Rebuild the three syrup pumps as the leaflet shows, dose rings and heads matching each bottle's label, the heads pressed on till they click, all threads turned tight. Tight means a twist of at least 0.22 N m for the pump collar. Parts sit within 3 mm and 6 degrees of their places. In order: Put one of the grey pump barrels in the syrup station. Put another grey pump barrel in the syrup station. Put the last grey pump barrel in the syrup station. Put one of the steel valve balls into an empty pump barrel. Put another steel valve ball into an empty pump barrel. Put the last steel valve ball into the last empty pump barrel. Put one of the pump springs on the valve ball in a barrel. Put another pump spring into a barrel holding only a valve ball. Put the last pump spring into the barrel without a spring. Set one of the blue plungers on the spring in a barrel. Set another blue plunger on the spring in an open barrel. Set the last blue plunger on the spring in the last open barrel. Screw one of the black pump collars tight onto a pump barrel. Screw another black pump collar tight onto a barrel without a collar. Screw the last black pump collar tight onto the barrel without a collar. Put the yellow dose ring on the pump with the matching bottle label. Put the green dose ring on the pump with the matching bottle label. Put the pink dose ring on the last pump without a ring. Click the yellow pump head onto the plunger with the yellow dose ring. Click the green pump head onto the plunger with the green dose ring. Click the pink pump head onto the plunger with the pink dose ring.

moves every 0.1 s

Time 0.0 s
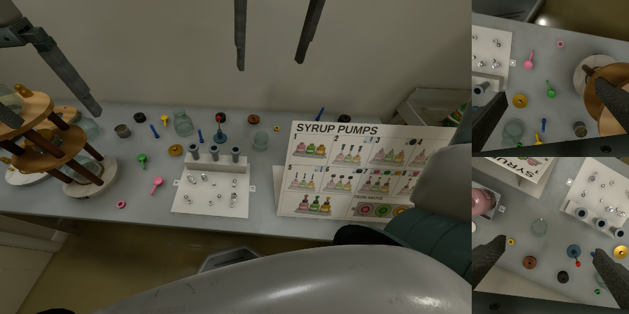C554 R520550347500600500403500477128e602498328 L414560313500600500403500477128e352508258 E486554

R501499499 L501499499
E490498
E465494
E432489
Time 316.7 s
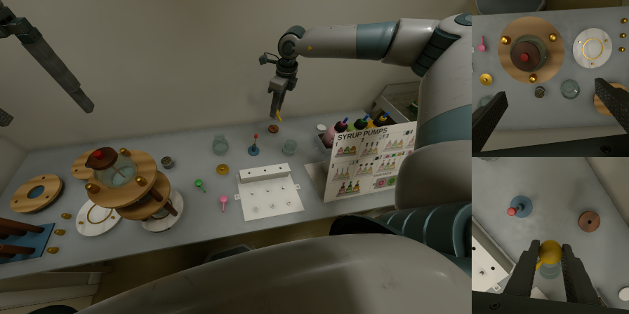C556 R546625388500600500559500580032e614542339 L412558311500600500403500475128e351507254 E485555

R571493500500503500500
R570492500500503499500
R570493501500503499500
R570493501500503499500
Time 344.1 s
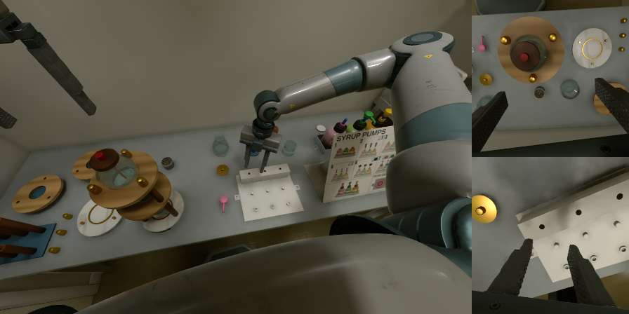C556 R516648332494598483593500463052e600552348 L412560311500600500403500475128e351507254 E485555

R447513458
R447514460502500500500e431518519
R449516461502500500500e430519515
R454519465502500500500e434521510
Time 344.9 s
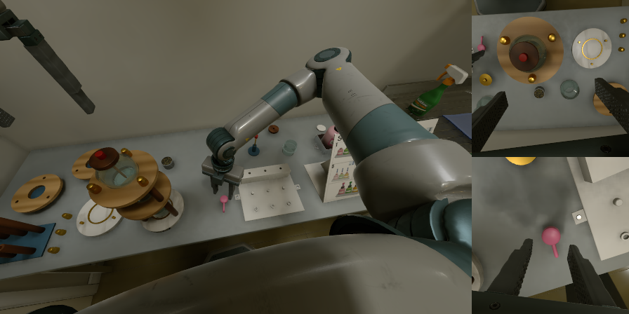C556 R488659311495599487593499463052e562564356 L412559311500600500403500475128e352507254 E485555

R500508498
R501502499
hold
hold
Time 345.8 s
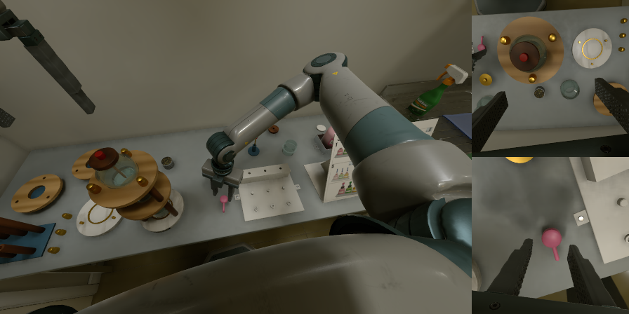C556 R488662311495599487593500463052e562566356 L412559311500600500403500475128e351507254 E485555

hold
hold
hold
R502510499
R502521499
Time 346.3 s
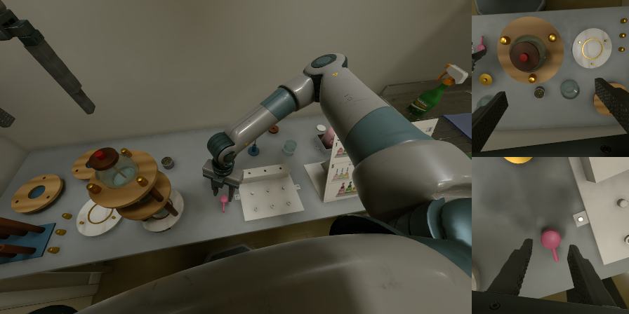C556 R488664311495599487593500463052e562567356 L412559311500600500403500475128e351507254 E485555

R502526499
R501524500e498517497
R501520499e498512498
R501515499
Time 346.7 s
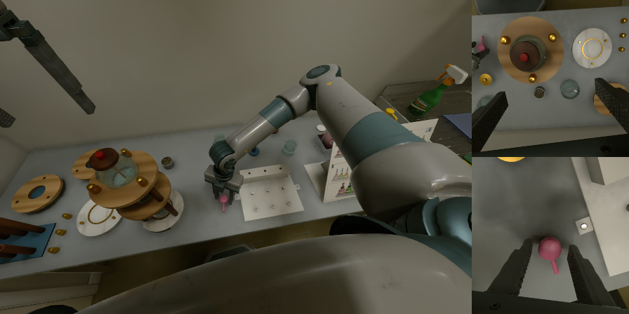C556 R489672311495599487593500463052e562573355 L412559311500600500403500475128e351507254 E485555

R501509499
R501504499
hold
hold
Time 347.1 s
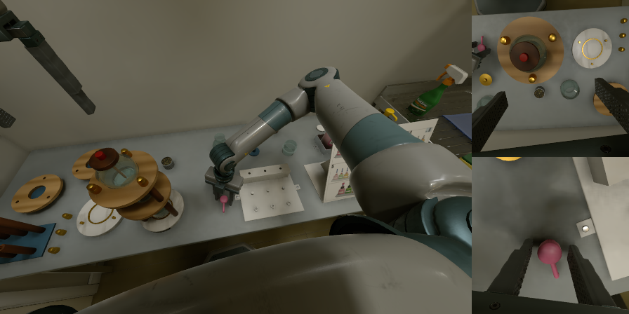C556 R489674311495599487593500463052e562575355 L412559311500600500403500475128e351507254 E485555

R501499500500500500471
hold
hold
hold
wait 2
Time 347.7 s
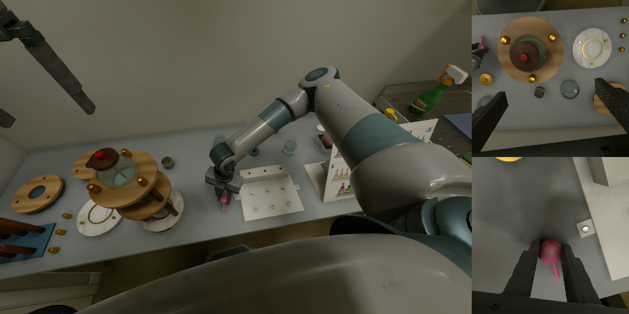C556 R489674311495599487593500463032e562575355 L412559311500600500403500475128e351507254 E485555

R503485500
R506470503
R516457512500499500500e523465504
R527455522500498500500e537458502
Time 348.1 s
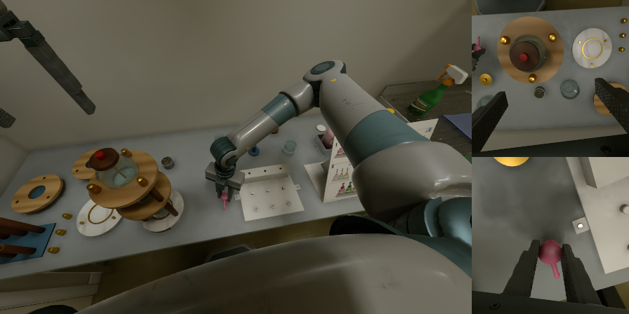C556 R490666312495599487593500463032e565569356 L412559311500600500403500475128e351507254 E485555

R539460531500498500500e551460497
R546466536500498500500e559465492
R550473539500498500500e563471488
R551477540500498500500e562475483 Le501502503
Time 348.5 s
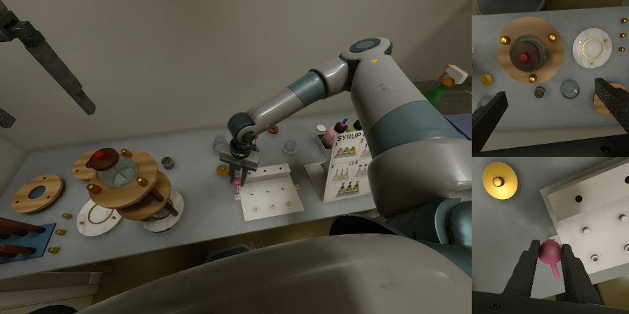C556 R504654324495599487594500465032e584556353 L412559311500600500403500475128e351507254 E485555

R551479541500498500500e560479480
R552480542500498499500e556483478
R552481542500498499500e551484477
R552481541500498499500e547485476
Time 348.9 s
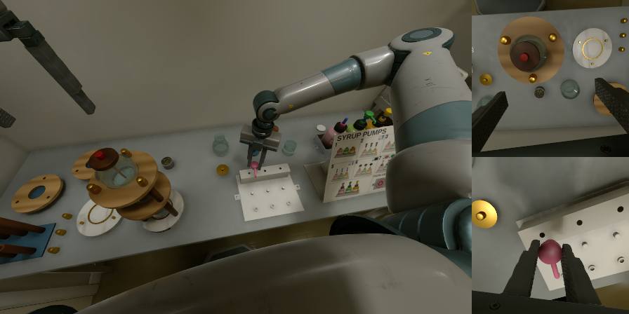C556 R522647338495599487595500467032e604549346 L412559311500600500403500475128e351507254 E485555

R552480541500498500500
R552480540501498500500
R554479538501498500500
R555479536501498499500
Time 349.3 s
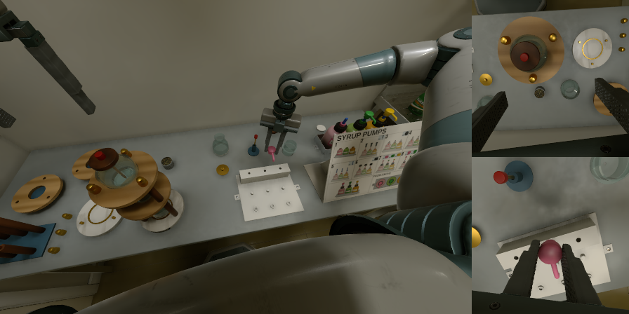C556 R539640352495599487595501470032e619546336 L412559311500600500403500475128e351507254 E485555

R558480532500498499500
R559480529500498499500e530494474
R560480526500498499500e528495474
R561480524500498500500e526495474
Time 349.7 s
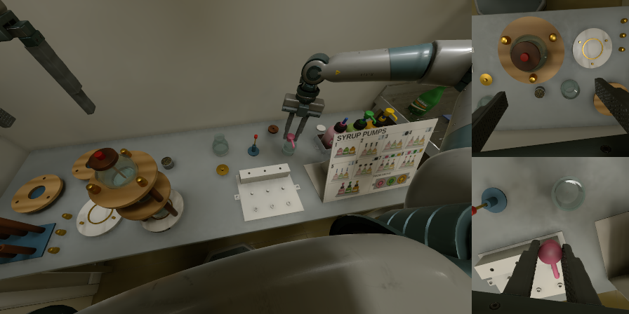C556 R559634363496599487596500472032e631544327 L412559311500600500403500475128e351507254 E485555

R562480521500498500500
R563480520500498499500
R563480519501498499500
R563480519501498499500
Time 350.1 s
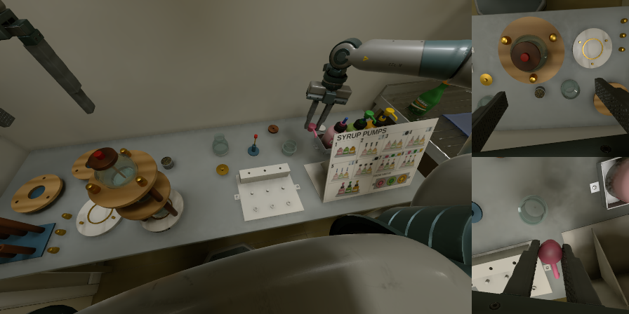C556 R581627370496599486597501474032e640544317 L412559311500600500403500475128e351507254 E485555

R563479519500498499500
R563480519500498499500
R563481519500498499500e507497490
R562483519501498499500
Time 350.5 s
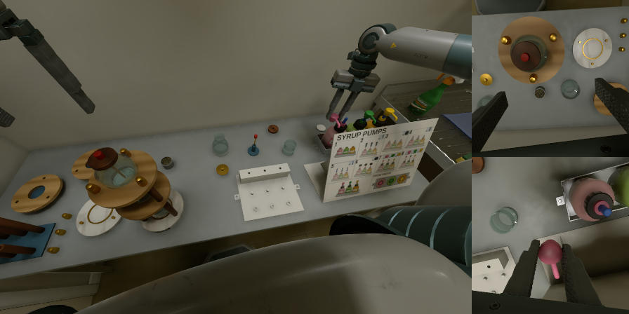C556 R602621377496599486597501476032e644545311 L412559311500600500403500475128e351507254 E485555

R558489517501498499500
R550496514500498499500
R533507510
R518514505
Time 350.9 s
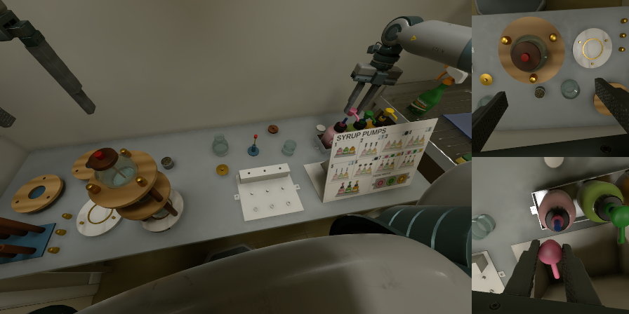C555 R620619382496599486598501478032e645545310 L412559311500600500403500475128e350507254 E485555

R506513502
hold
hold
R499499498501500500500
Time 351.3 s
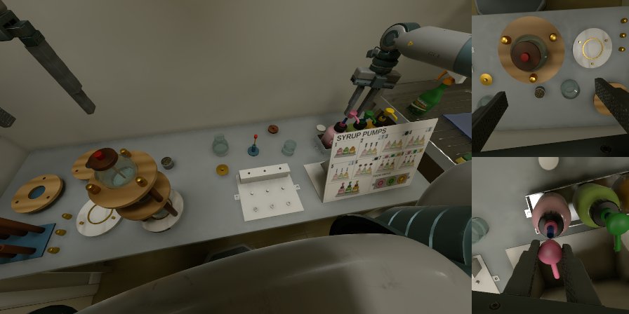C556 R622623383497599486598500479032e645546310 L412559311500600500403500475128e351507254 E485555

hold
hold
hold
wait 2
R497498498
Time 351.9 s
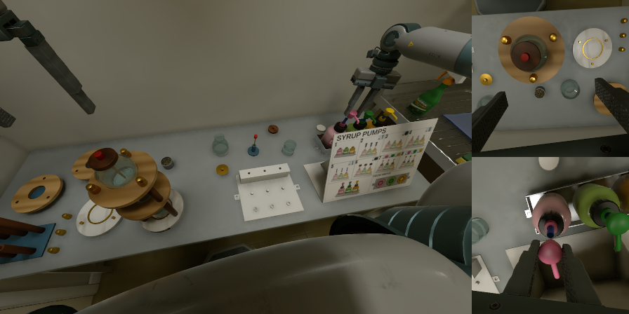C556 R622623383497599487598500479032e645546310 L412559311500600500403500475128e351507254 E485555

hold
hold
hold
R500502504
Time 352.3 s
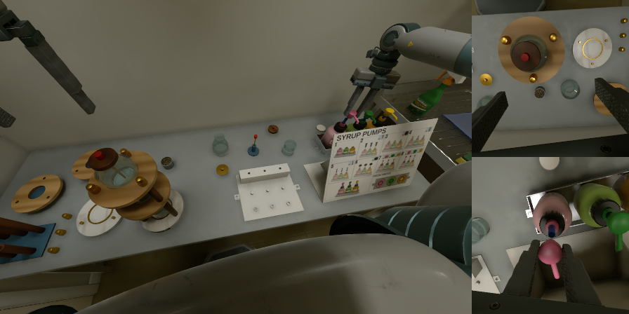C556 R621623383497599487598500479032e645546310 L412559311500600500403500475128e351507254 E485555

R501507509
R501510509
R500511505
R500510501
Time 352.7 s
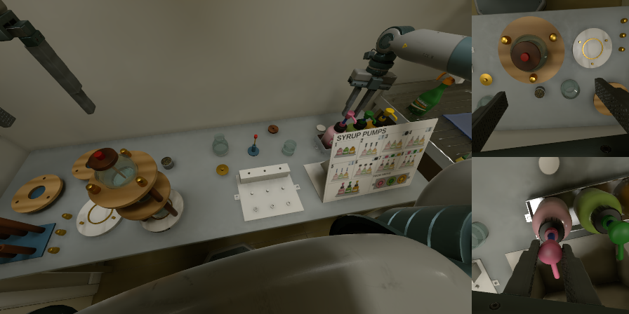C556 R622625386497599486598500479032e643547312 L412559311500600500403500475128e351507254 E485555

R500508499
R500505499
hold
hold
